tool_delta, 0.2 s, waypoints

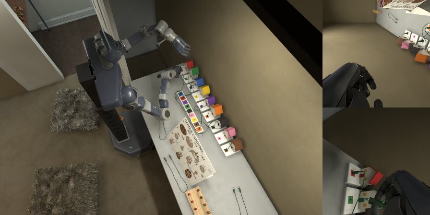R 108 1441 1030, 50 86 6, 13 -14 98, 1, tips 18 34 106, 19 56 108, 7 45 63, -11 43 56, -22 41 51. L 148 1054 939, 73 64 22, -29 0 96, 11, tips 17 -28 106, 18 -65 108, 6 -43 75, -10 -40 66, -22 -39 60. Base. Camera 1607, -3 89 45, 100 3 0

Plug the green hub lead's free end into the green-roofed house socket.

R472530533502473493499t501506497i501493496m500500500r500500500l501499501 L500500500500500500501t500500500i500500500m500500500r500500499l500500500 B500500500
